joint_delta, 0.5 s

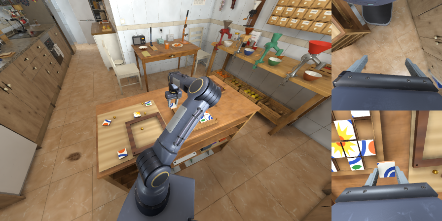R joints -42 -36 -104 82 -43 71 -6, 52 -678 90, 0 1 -100, 83 56 1, 48. L joints -22 10 -1 83 -18 94 21, 405 183 324, 0 0 -100, 0 100 0, 110. Torso joints 513. Base. Head -79 47. Camera -14 -80 667, 13 -67 -73, -98 -20 0

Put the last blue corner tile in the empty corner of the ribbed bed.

R504438468441468496442491 B500500500
